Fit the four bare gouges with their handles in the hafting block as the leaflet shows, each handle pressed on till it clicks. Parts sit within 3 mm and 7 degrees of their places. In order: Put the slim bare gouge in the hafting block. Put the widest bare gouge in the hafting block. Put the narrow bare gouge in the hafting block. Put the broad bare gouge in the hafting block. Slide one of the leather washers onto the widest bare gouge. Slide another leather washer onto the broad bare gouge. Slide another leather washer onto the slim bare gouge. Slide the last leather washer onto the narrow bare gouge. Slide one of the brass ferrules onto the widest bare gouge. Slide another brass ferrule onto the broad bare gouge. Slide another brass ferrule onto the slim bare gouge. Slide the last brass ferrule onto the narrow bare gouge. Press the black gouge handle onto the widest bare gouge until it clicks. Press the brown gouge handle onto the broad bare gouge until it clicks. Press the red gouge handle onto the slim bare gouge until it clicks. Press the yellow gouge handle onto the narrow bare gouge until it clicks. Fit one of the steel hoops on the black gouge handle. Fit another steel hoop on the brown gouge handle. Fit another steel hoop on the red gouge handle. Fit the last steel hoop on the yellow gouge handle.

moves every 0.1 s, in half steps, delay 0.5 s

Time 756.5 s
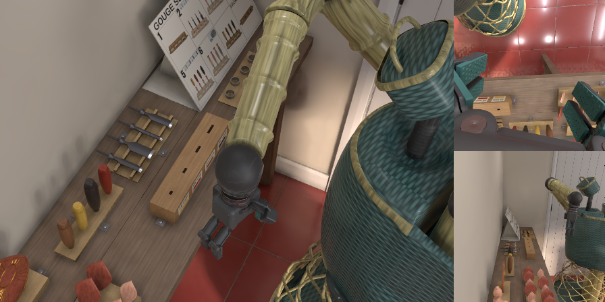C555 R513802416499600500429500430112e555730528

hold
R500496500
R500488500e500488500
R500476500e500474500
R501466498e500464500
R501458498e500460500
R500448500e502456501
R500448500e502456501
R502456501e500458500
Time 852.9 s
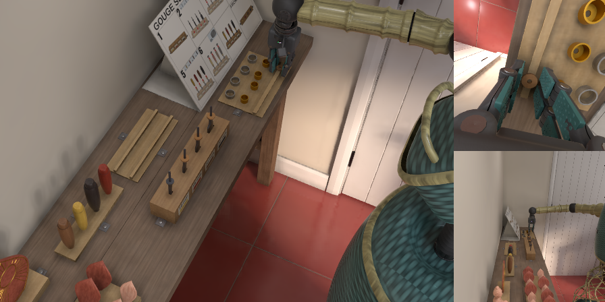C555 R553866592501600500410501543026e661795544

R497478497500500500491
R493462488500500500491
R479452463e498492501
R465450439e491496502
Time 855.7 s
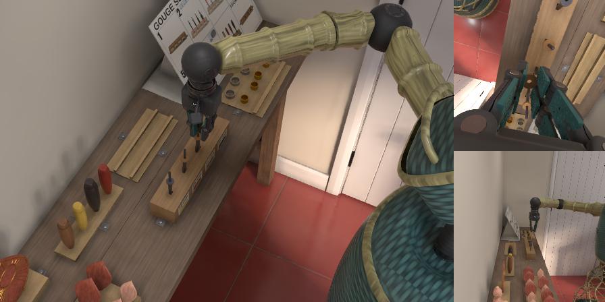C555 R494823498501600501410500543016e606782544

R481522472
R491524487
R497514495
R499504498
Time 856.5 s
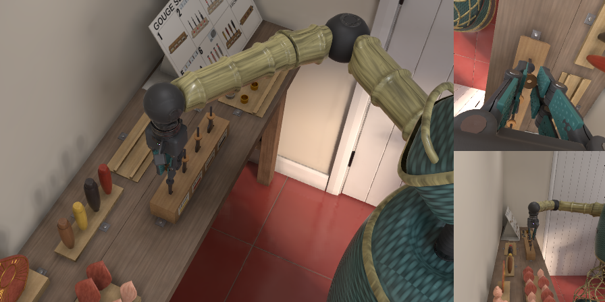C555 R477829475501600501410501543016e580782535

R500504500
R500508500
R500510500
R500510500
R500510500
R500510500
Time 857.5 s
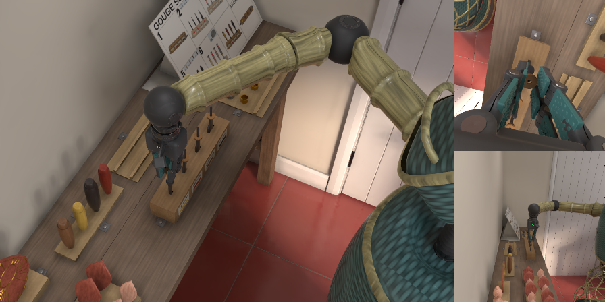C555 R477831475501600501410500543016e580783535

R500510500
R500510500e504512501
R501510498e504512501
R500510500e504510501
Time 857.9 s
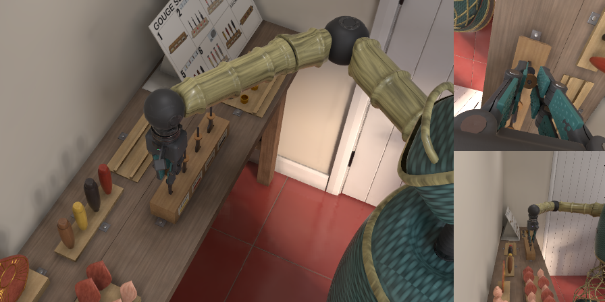C555 R477833475501600501410500543016e580784535

R500510500
R501510498
R501510498
R500510500
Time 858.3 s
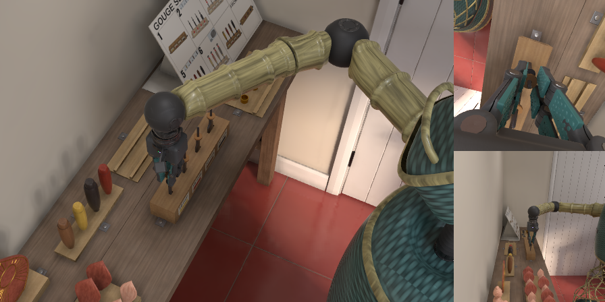C555 R477836475501600501410500543016e580786535

R500510500
R500510500
R500510500
R500510500
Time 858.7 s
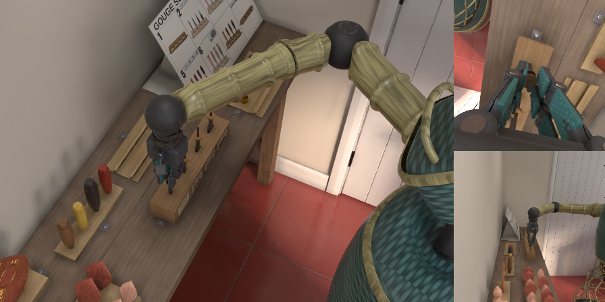C555 R477839475501600501410500543016e580787535

R500500500
hold
hold
hold
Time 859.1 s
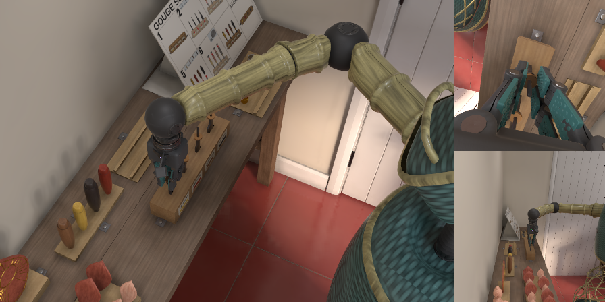C555 R477841475501600501410500543016e580788535

hold
hold
R501500498500500500514
hold
hold
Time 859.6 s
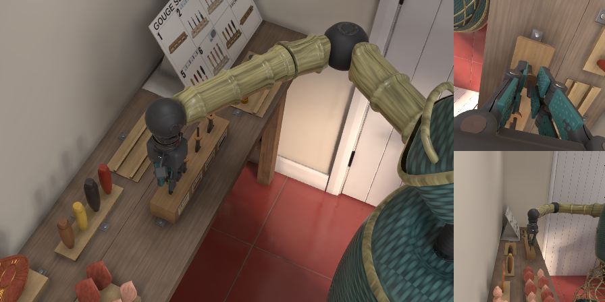C555 R477841475501600501410500543016e580788535

hold
R498498499
R498482499
R500462500
R506438510500496500500
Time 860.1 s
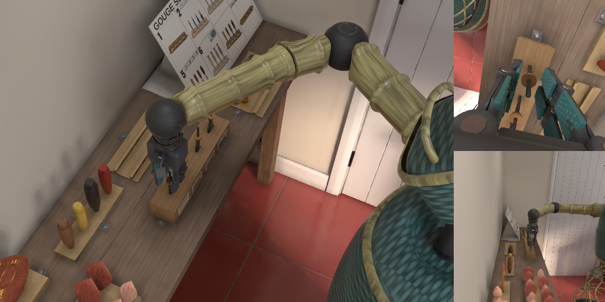C555 R477841475501600501410500543031e580789535

R514420524500490500500e516464510
R526430548500478500500
R539456572500468500500
R546474585498464499500
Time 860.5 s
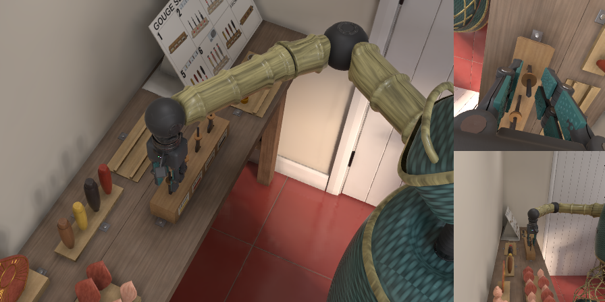C555 R477840475501600501410500543030e580788535

R545480587498464499500e572494525
R544482584501462498500e570496523
R546486585502462499500e569490520
R548492585501464498500e572494519
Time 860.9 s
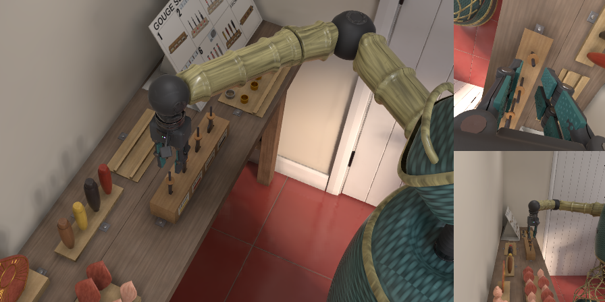C555 R480825480500600501406500535030e585780538

R547492587500464500500e571496515
R545498587500462500500e567504512
R543502586500462500500
R544514582501462498500
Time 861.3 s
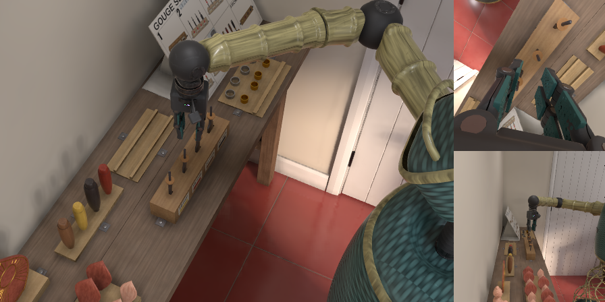C555 R489820497500600500401500511030e601777543

R543520580502462499500
R539532572502464501500e550516505
R536544566500464500500e547526502
R533556563500462500500
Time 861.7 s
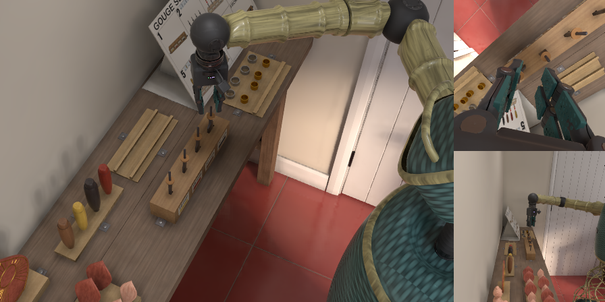C555 R501818518500600500402500479030e617777547

R530564558500462500500
R530576551500464500500
R527576553502464501500
R529576553502462501500e528530497
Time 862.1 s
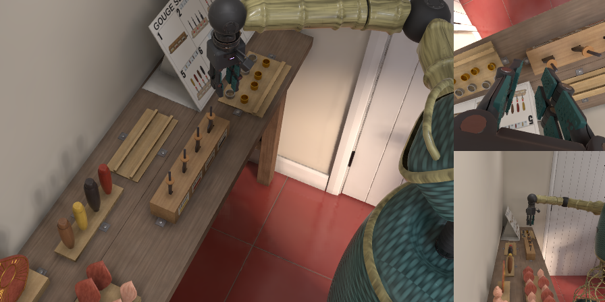C555 R510822534501600500411501455030e629778548

R528576551502464501500e526530497
R524564542500470500500e519522497
R518548534500476500500e513516497
R509526519502486501500
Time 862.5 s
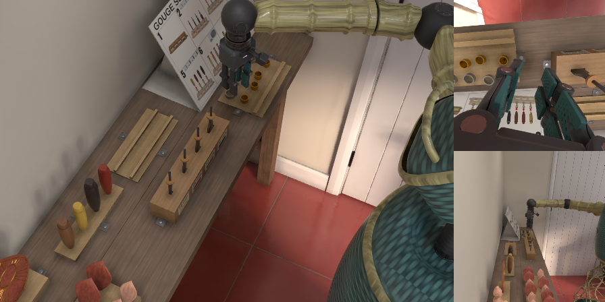C555 R518837549501600499430500429030e638784548

R503510505
hold
hold
R497510495
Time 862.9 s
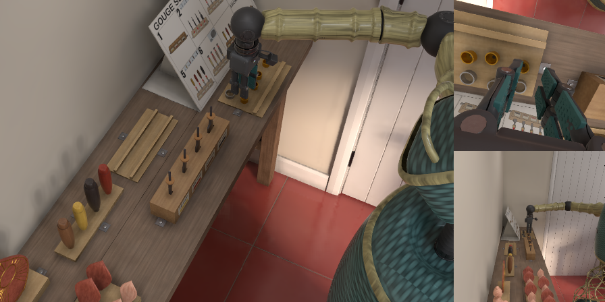C555 R524854560501600500451500413030e643789547

R498524493
R498530493
R497526495
R499524498
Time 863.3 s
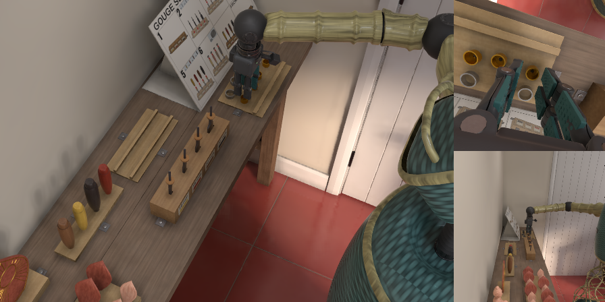C555 R526857563501600500457501410030e644791547

R501520498
R501512498
hold
hold
